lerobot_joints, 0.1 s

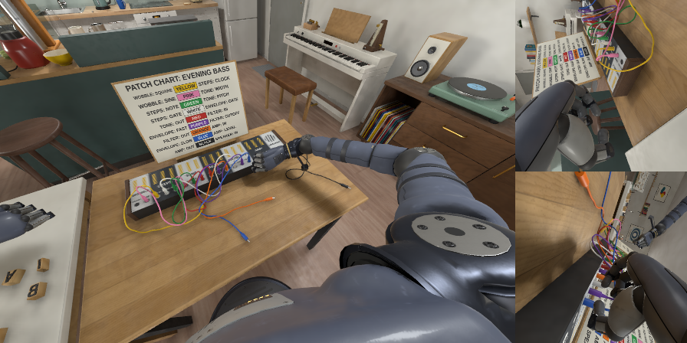R joints 52 58 -75 85 -28 45 8, 568 -198 77, 74 52 -43, -57 82 0, 11, tips 17 29 106, 17 66 108, 7 43 70, -10 41 61, -22 40 54. L joints 2 102 -27 105 -18 24 42, 506 438 176, 70 12 -71, -18 98 -1, 11, tips 17 -28 106, 17 -65 108, 6 -44 74, -10 -40 66, -22 -40 60. Torso joints 660. Base. Camera 120 -29 606, 58 -24 -78, -38 -93 0
{"right_j1.pos": 51.7, "right_j2.pos": 58.0, "right_j3.pos": -75.3, "right_j4.pos": 84.5, "right_j5.pos": -27.6, "right_j6.pos": 44.6, "right_j7.pos": 7.8, "right_grip.pos": 11, "right_thumb_x.pos": 17.1, "right_thumb_y.pos": 28.8, "right_thumb_z.pos": 106.2, "right_index_x.pos": 17.4, "right_index_y.pos": 65.6, "right_index_z.pos": 107.6, "right_middle_x.pos": 6.5, "right_middle_y.pos": 43.2, "right_middle_z.pos": 70.4, "right_ring_x.pos": -9.9, "right_ring_y.pos": 41.2, "right_ring_z.pos": 60.6, "right_little_x.pos": -22.1, "right_little_y.pos": 40.1, "right_little_z.pos": 54.4, "left_j1.pos": 2.2, "left_j2.pos": 102.0, "left_j3.pos": -27.0, "left_j4.pos": 104.9, "left_j5.pos": -18.2, "left_j6.pos": 23.8, "left_j7.pos": 42.0, "left_grip.pos": 12, "left_thumb_x.pos": 17.2, "left_thumb_y.pos": -28.5, "left_thumb_z.pos": 106.1, "left_index_x.pos": 17.4, "left_index_y.pos": -65.4, "left_index_z.pos": 107.6, "left_middle_x.pos": 6.4, "left_middle_y.pos": -43.6, "left_middle_z.pos": 74.3, "left_ring_x.pos": -9.6, "left_ring_y.pos": -40.3, "left_ring_z.pos": 66.2, "left_little_x.pos": -21.8, "left_little_y.pos": -39.5, "left_little_z.pos": 59.6, "t1.pos": 660.4, "forward.pos": 0.0, "left.pos": 0.0, "turn_left.pos": 0.0}

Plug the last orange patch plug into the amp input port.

{"right_j1.pos": 60.8, "right_j2.pos": 59.0, "right_j3.pos": -82.3, "right_j4.pos": 85.4, "right_j5.pos": -35.5, "right_j6.pos": 52.1, "right_j7.pos": 21.0, "right_grip.pos": 11, "right_thumb_x.pos": 17.4, "right_thumb_y.pos": 28.8, "right_thumb_z.pos": 106.3, "right_index_x.pos": 17.3, "right_index_y.pos": 66.5, "right_index_z.pos": 107.6, "right_middle_x.pos": 6.5, "right_middle_y.pos": 43.5, "right_middle_z.pos": 73.9, "right_ring_x.pos": -9.9, "right_ring_y.pos": 40.2, "right_ring_z.pos": 65.6, "right_little_x.pos": -20.7, "right_little_y.pos": 38.8, "right_little_z.pos": 59.3, "left_j1.pos": 1.8, "left_j2.pos": 101.8, "left_j3.pos": -26.7, "left_j4.pos": 104.7, "left_j5.pos": -18.4, "left_j6.pos": 23.8, "left_j7.pos": 42.1, "left_grip.pos": 12, "left_thumb_x.pos": 17.7, "left_thumb_y.pos": -27.7, "left_thumb_z.pos": 106.5, "left_index_x.pos": 16.8, "left_index_y.pos": -65.5, "left_index_z.pos": 107.6, "left_middle_x.pos": 6.4, "left_middle_y.pos": -43.7, "left_middle_z.pos": 73.7, "left_ring_x.pos": -9.6, "left_ring_y.pos": -40.3, "left_ring_z.pos": 66.2, "left_little_x.pos": -21.6, "left_little_y.pos": -39.5, "left_little_z.pos": 59.7, "t1.pos": 660.4, "forward.pos": 0.0, "left.pos": 0.0, "turn_left.pos": 0.0}
